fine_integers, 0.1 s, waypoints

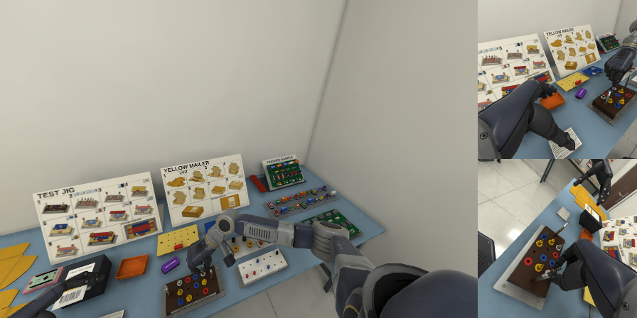R 430 0 61, 0 1 -100, 0 100 1, 0, tips 15 36 124, 16 56 126, 7 44 65, -10 42 57, -22 41 52. L 412 303 147, 0 -56 -83, -94 29 -19, 96, tips 15 12 123, 21 -106 124, 4 -106 125, -13 -107 122, -28 -104 102. Base. Camera 117 -30 714, 80 -30 -53, -35 -94 0
42988,-45,6104,17,-31404,-104,0,1542,3605,12435,1598,5610,12562,657,4415,6468,-976,4156,5740,-2189,4118,5182,41186,30333,14709,15548,-22248,6815,9600,1508,1200,12309,2108,-10567,12423,401,-10621,12530,-1252,-10689,12155,-2813,-10439,10221,0,0,0

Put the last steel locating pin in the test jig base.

42988,-45,4904,-85,-31424,-75,23,1626,4391,12195,1703,4815,12307,648,4404,6531,-994,4056,5858,-2112,3986,5295,41187,30336,14717,15621,-22283,6801,9600,1507,1200,12309,2108,-10567,12423,401,-10621,12530,-1252,-10689,12155,-2813,-10439,10221,-25,35,0
